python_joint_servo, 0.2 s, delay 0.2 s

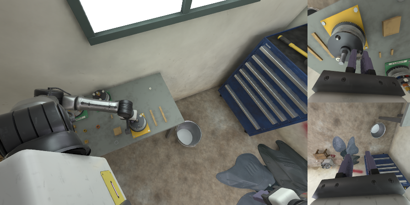R joints 98 56 -105 129 -92 80 -98, 399 -230 429, 0 0 -100, 16 99 1, 35. L joints -23 50 -22 119 31 -75 84, 225 341 105, 1 0 -100, -73 68 0, 15. Torso joints 572. Base. Head 54 65. Camera 195 49 899, 24 34 -91, 81 -58 0
right.servo_j([1.713, 0.978, -1.835, 2.255, -1.605, 1.402, -1.706])
right.gripper.move(0.035)
left.servo_j([-0.401, 0.868, -0.386, 2.076, 0.544, -1.304, 1.474])
left.gripper.move(0.015)
torso.move(0.572)
base.move(0.000, 0.000, 0.000)
head.move(0.950, 1.136)

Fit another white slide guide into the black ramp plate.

left.servo_j([-0.395, 0.862, -0.392, 2.051, 0.551, -1.297, 1.461])
left.gripper.move(0.012)
